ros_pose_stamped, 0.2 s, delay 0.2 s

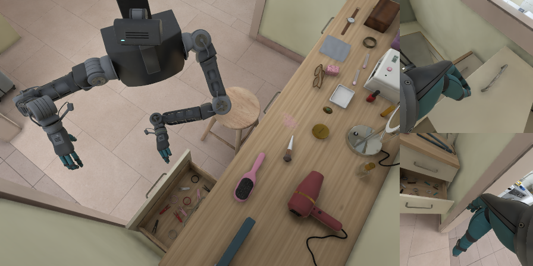R 391 -400 501, 0 0 -100, 100 0 0, 96, tips 15 -12 123, 21 106 124, 4 106 125, -13 107 122. L 439 -79 181, 79 7 -61, -61 16 -77, 0, tips 14 -43 124, 17 -54 126, 6 -44 68, -10 -41 60. Base. Camera 894 -40 1489, -38 12 -92, 34 94 -2
right_pose: {position: {x: 0.3908, y: -0.3996, z: 0.5011}, orientation: {x: -0.707, y: -0.707, z: 0.000, w: 0.000}}
right_gripper: {position: 0.0960}
right_thumb: {thumb_x: 0.0149, thumb_y: -0.0120, thumb_z: 0.1231}
right_index: {index_x: 0.0211, index_y: 0.1056, index_z: 0.1242}
right_middle: {middle_x: 0.0039, middle_y: 0.1063, middle_z: 0.1253}
right_ring: {ring_x: -0.0125, ring_y: 0.1067, ring_z: 0.1216}
left_pose: {position: {x: 0.4393, y: -0.0786, z: 0.1815}, orientation: {x: -0.594, y: 0.672, z: -0.262, w: 0.355}}
left_gripper: {position: 0.0000}
left_thumb: {thumb_x: 0.0145, thumb_y: -0.0428, thumb_z: 0.1238}
left_index: {index_x: 0.0171, index_y: -0.0540, index_z: 0.1257}
left_middle: {middle_x: 0.0061, middle_y: -0.0435, middle_z: 0.0676}
left_ring: {ring_x: -0.0099, ring_y: -0.0414, ring_z: 0.0599}
base: {forward: 0.0000, left: 0.0000, turn_left: 0.000}

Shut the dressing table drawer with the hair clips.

right_pose: {position: {x: 0.3913, y: -0.3996, z: 0.5011}, orientation: {x: -0.707, y: -0.707, z: 0.000, w: 0.000}}
left_pose: {position: {x: 0.4818, y: -0.0506, z: 0.1654}, orientation: {x: -0.594, y: 0.655, z: -0.273, w: 0.379}}
left_thumb: {thumb_x: 0.0145, thumb_y: -0.0458, thumb_z: 0.1228}
left_index: {index_x: 0.0168, index_y: -0.0498, index_z: 0.1243}
left_middle: {middle_x: 0.0061, middle_y: -0.0435, middle_z: 0.0678}
left_ring: {ring_x: -0.0099, ring_y: -0.0415, ring_z: 0.0599}
base: {forward: -0.0001, left: 0.0000, turn_left: 0.000}
